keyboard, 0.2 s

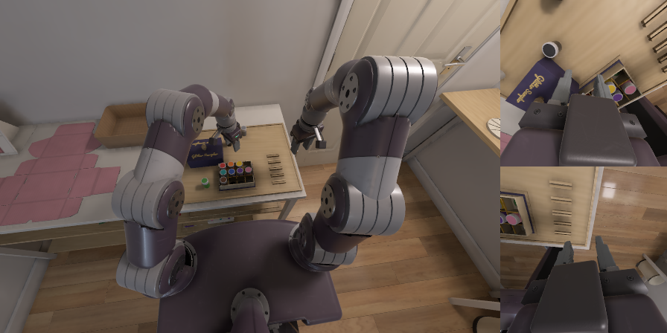R 191 565 424, -1 100 1, 92 0 40, 44. L -77 642 498, 6 100 7, 70 0 -71, 44. Base. Camera 746, 0 86 52, 100 0 0

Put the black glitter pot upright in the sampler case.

L> a21 f1 w41 i2 e4 l2
